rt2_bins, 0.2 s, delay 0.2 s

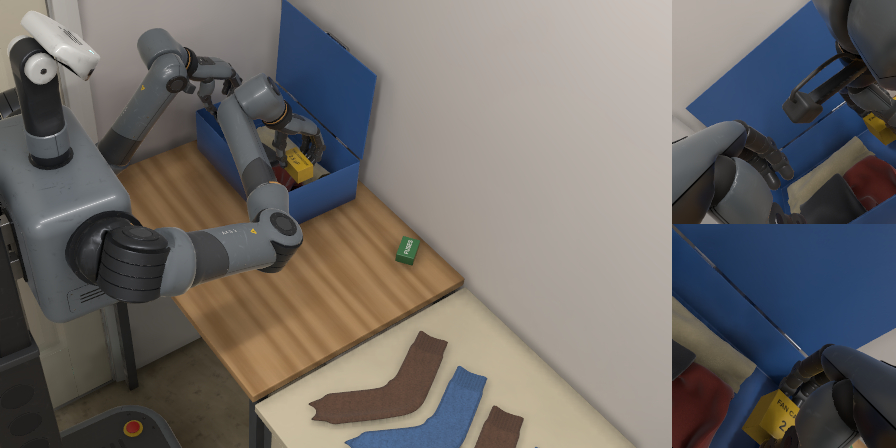R 595 132 949, -6 -11 -99, 100 6 -7, 35, tips 17 19 124, 26 72 125, 6 71 124, -15 70 121. L 499 281 1031, 17 1 -99, -98 -10 -17, 34, tips 17 -21 123, 26 -72 125, 6 -72 124, -15 -72 121. Base. Camera -219 -1134 2242, 43 57 -70, 84 -54 7

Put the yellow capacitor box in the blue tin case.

0 128 128 115 128 132 128 201 128 128 128 128 128 128 128 128 128 128 128 128 128 128 128 128 128 128 163 128 128 128 128 128 128 128 128 128 128 128 128 128 128 128
